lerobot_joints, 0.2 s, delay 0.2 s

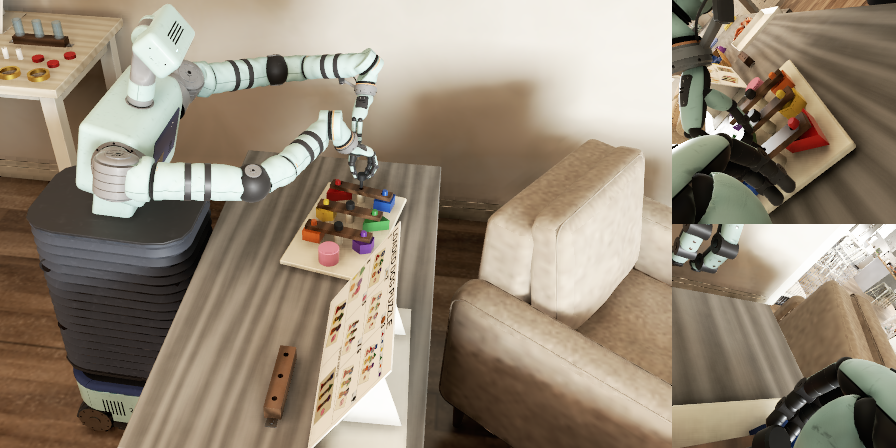R joints 99 9 -60 57 75 -80 61, 627 150 106, -1 -2 -100, 87 49 -2, 17, tips 13 23 105, 18 53 105, 3 53 106. L joints 70 63 -32 66 145 -114 -35, 593 320 125, 0 0 -100, -1 100 0, 42, tips 12 -12 104, 18 -66 105, 3 -67 106. Torso joints 145. Base. Camera 814 -1521 1260, -12 78 -62, 99 16 1
{"right_j1.pos": 98.5, "right_j2.pos": 9.1, "right_j3.pos": -60.2, "right_j4.pos": 56.7, "right_j5.pos": 74.9, "right_j6.pos": -80.3, "right_j7.pos": 61.3, "right_grip.pos": 21, "right_thumb_x.pos": 12.9, "right_thumb_y.pos": 23.2, "right_thumb_z.pos": 104.9, "right_index_x.pos": 17.9, "right_index_y.pos": 52.9, "right_index_z.pos": 104.7, "right_middle_x.pos": 2.9, "right_middle_y.pos": 53.0, "right_middle_z.pos": 105.5, "left_j1.pos": 70.1, "left_j2.pos": 62.8, "left_j3.pos": -32.5, "left_j4.pos": 66.0, "left_j5.pos": 145.3, "left_j6.pos": -114.0, "left_j7.pos": -34.7, "left_grip.pos": 53, "left_thumb_x.pos": 12.3, "left_thumb_y.pos": -11.5, "left_thumb_z.pos": 104.5, "left_index_x.pos": 18.0, "left_index_y.pos": -66.3, "left_index_z.pos": 105.4, "left_middle_x.pos": 3.3, "left_middle_y.pos": -66.6, "left_middle_z.pos": 105.8, "t1.pos": 144.9, "forward.pos": 0.0, "left.pos": 0.0, "turn_left.pos": 0.0}

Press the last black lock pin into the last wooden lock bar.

{"right_j1.pos": 97.6, "right_j2.pos": 8.7, "right_j3.pos": -61.0, "right_j4.pos": 56.4, "right_j5.pos": 73.5, "right_j6.pos": -79.4, "right_j7.pos": 61.2, "right_grip.pos": 2, "right_thumb_x.pos": 13.0, "right_thumb_y.pos": 33.1, "right_thumb_z.pos": 102.6, "right_index_x.pos": 17.6, "right_index_y.pos": 48.4, "right_index_z.pos": 103.3, "right_middle_x.pos": 3.5, "right_middle_y.pos": 47.2, "right_middle_z.pos": 103.8, "left_j1.pos": 70.1, "left_j2.pos": 62.8, "left_j3.pos": -32.5, "left_j4.pos": 66.0, "left_j5.pos": 145.3, "left_j6.pos": -114.0, "left_j7.pos": -34.6, "left_grip.pos": 53, "left_thumb_x.pos": 12.4, "left_thumb_y.pos": -11.0, "left_thumb_z.pos": 104.5, "left_index_x.pos": 18.0, "left_index_y.pos": -66.5, "left_index_z.pos": 105.4, "left_middle_x.pos": 3.2, "left_middle_y.pos": -66.5, "left_middle_z.pos": 105.8, "t1.pos": 144.9, "forward.pos": 0.0, "left.pos": 0.1, "turn_left.pos": 0.0}
